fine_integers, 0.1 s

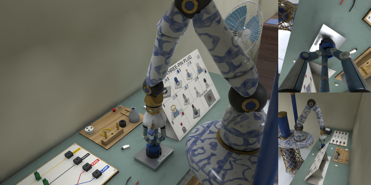R 353 103 95, 1 1 -100, 100 0 1, 4, tips 0 -8 146, 10 6 146, -9 6 147. Base. Camera -148 714 795, 58 -63 -51, -76 -64 -8
35296,10318,9470,-22202,-22214,-295,442,0,-838,14627,983,566,14635,-927,574,14658,0,0,0

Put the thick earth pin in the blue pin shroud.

35285,10304,9102,-22203,-22220,-341,0,0,-296,14376,92,66,14140,-44,51,14169,12,-11,0
